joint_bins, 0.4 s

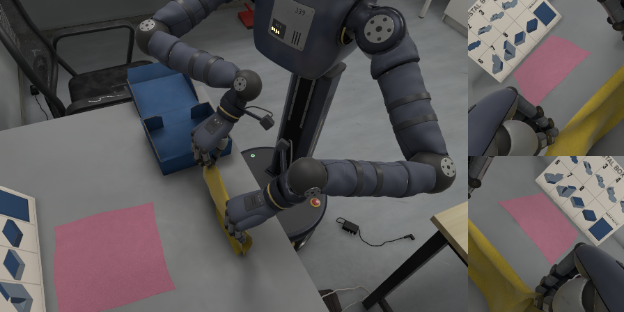R joints 73 6 -89 106 35 -103 101, 470 66 921, 4 -1 -100, 99 -14 4, 0, tips 14 38 125, 19 52 126, 4 51 126, -13 47 122, -28 49 109. L joints 39 53 -37 106 67 -66 -3, 544 240 921, 1 -2 -100, -78 62 -3, 0, tips 14 -48 124, 23 -52 126, 4 -48 125, -12 -47 121, -28 -48 110. Torso joints 697. Base. Camera 861 469 1633, -49 -41 -77, -69 72 6

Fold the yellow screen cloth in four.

121 120 115 132 118 123 143 1 128 128 128 128 128 128 128 128 128 128 128 128 128 128 128 104 143 133 142 126 149 129 0 128 128 128 128 128 128 128 128 128 128 128 128 128 128 128 128 128 128 128
